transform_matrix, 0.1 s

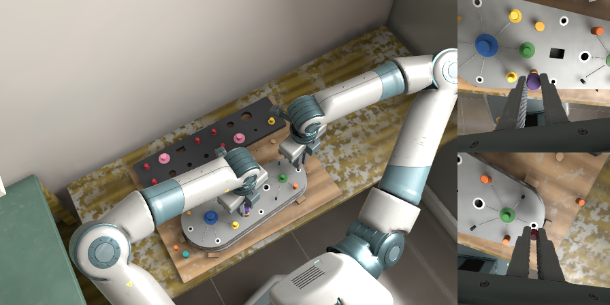R 364 -303 106, 0 0 -100, 0 -100 0, 10. L 374 -100 109, 0 0 -100, 0 -100 0, 21. Base. Camera 37 157 1292, 37 -26 -89, -69 -72 -8
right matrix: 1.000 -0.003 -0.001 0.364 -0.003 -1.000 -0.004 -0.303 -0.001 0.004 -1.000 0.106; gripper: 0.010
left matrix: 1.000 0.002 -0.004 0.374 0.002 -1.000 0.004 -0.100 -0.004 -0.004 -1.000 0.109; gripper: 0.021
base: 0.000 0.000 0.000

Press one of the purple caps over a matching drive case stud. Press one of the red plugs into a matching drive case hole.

right matrix: 1.000 -0.003 0.000 0.364 -0.003 -1.000 -0.004 -0.303 0.000 0.004 -1.000 0.106; gripper: 0.000
left matrix: 1.000 -0.004 -0.001 0.373 -0.004 -1.000 -0.001 -0.101 -0.001 0.001 -1.000 0.109; gripper: 0.000
